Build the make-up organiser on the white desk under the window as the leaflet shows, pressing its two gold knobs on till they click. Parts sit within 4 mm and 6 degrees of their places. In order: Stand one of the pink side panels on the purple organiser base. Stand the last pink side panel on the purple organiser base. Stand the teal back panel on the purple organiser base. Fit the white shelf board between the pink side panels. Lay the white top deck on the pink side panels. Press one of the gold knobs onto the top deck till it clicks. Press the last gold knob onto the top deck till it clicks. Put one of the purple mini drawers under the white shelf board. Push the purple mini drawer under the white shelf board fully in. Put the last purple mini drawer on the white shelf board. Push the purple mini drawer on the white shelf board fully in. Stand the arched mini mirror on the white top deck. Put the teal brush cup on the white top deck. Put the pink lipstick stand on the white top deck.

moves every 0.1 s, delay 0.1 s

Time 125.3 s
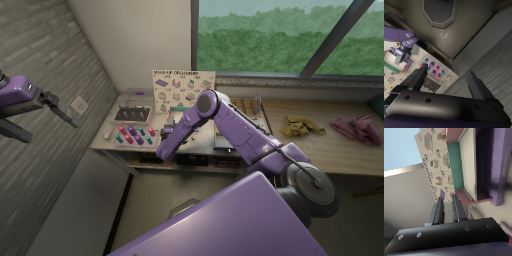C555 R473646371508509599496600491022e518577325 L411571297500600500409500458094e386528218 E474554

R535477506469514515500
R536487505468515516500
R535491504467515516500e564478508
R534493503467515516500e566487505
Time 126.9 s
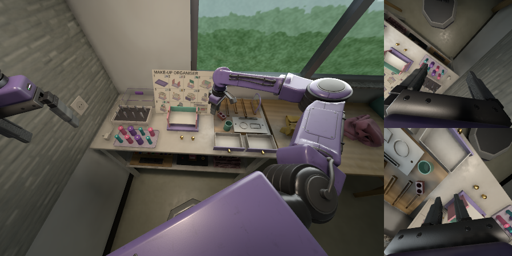C555 R536639375500600500439500421030e595566320 L411570297500600500409500458094e385528218 E474554

R570527505500483499500
R570528505500483499500
R570528505500483499500
R570528505500483500500
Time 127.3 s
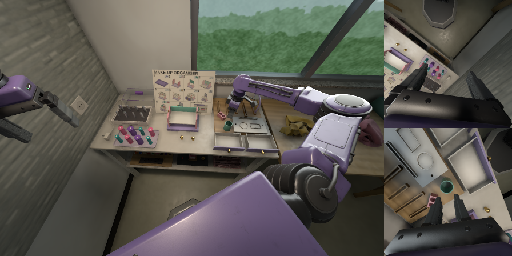C555 R562649376500600499457499410030e607572310 L411570297500600500409500457094e386528218 E474554

R570527505501483500500
R569527505501483500500
R566525505501484499500
R558522504500485499500
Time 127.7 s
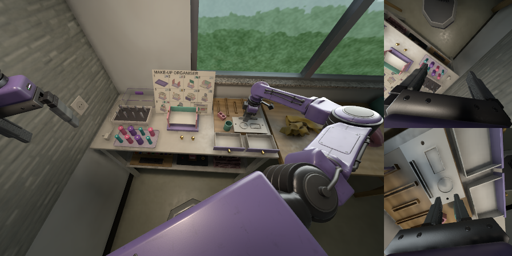C555 R587659378499600500477500403030e612576303 L411570297500600500409500457094e386528218 E474554

R548519503500488499500
R534513503500491500500
R522508502501495500500
R511503502501497499500
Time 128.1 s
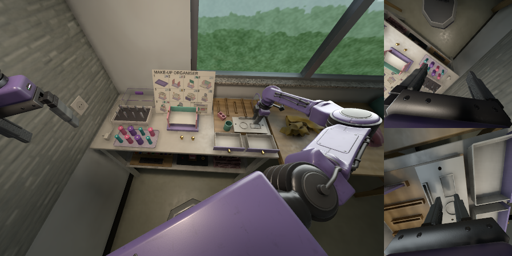C555 R604666378500600499491499400030e613577302 L411570297500600500409500457094e385528218 E474554

hold
R500500500
R499500500500500500500
hold
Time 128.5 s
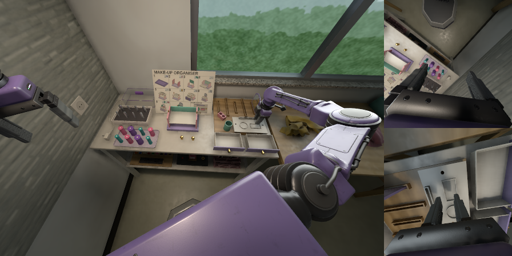C555 R606666379501600500493500400030e613577302 L411570297500600500409500457094e386528218 E474554

hold
B501500500
B510500500
B524500500
B536500500
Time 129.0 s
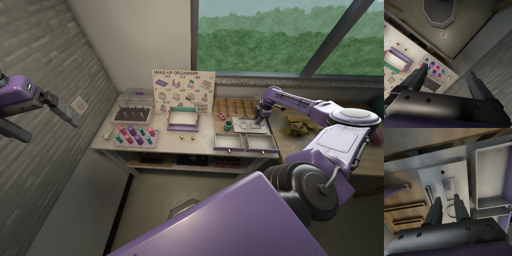C555 R606666379500600500493500400030e612577303 L411570297500600500409500457094e385528219 E474554

B536500500
B526500500
R501499498
hold
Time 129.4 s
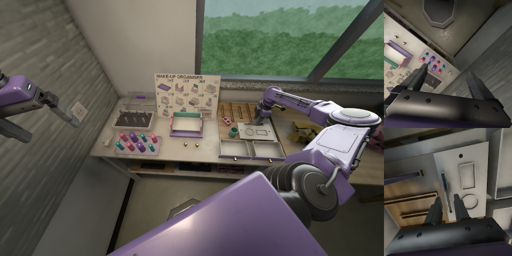C555 R607667377501600499493499400030e614577300 L411571297501600499409500457094e387528215 E474554

hold
hold
hold
hold
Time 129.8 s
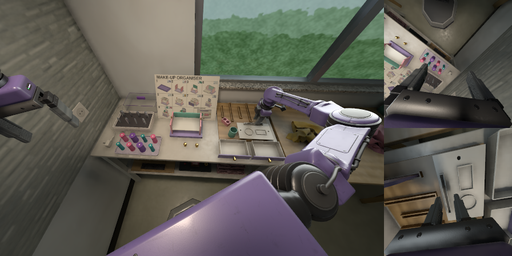C554 R606666380500600501493501400030e612577304 L411570298500600501409500458094e385528220 E474554

hold
hold
hold
hold
